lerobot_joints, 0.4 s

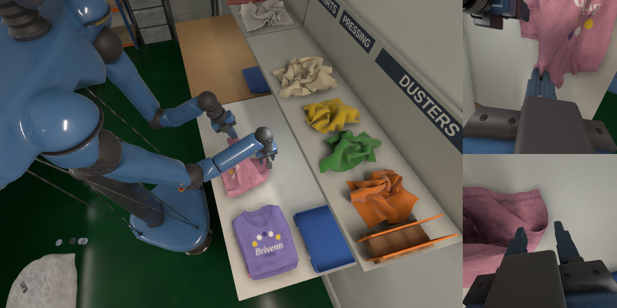R joints -14 23 81 1 -94 -79, 599 -85 74, 17 5 -98, 98 4 18, 46. L joints -30 6 125 -4 -105 -65, 465 15 188, 40 -15 -90, -91 2 -41, 4. Torso joints 705. Base. Camera 338 -558 1002, 10 50 -86, 97 -24 -3
{"right_j1.pos": -13.9, "right_j2.pos": 23.1, "right_j3.pos": 81.2, "right_j4.pos": 0.6, "right_j5.pos": -93.8, "right_j6.pos": -78.5, "right_grip.pos": 49, "left_j1.pos": -29.6, "left_j2.pos": 5.8, "left_j3.pos": 124.6, "left_j4.pos": -4.1, "left_j5.pos": -105.4, "left_j6.pos": -65.1, "left_grip.pos": 4, "t1.pos": 705.4, "forward.pos": 0.0, "left.pos": 0.0, "turn_left.pos": 0.0}

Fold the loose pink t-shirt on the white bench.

{"right_j1.pos": -16.8, "right_j2.pos": 25.0, "right_j3.pos": 70.7, "right_j4.pos": 2.4, "right_j5.pos": -84.5, "right_j6.pos": -81.8, "right_grip.pos": 49, "left_j1.pos": -24.6, "left_j2.pos": 2.7, "left_j3.pos": 127.2, "left_j4.pos": 4.9, "left_j5.pos": -101.7, "left_j6.pos": -65.8, "left_grip.pos": 0, "t1.pos": 705.5, "forward.pos": 0.0, "left.pos": 0.0, "turn_left.pos": 0.0}
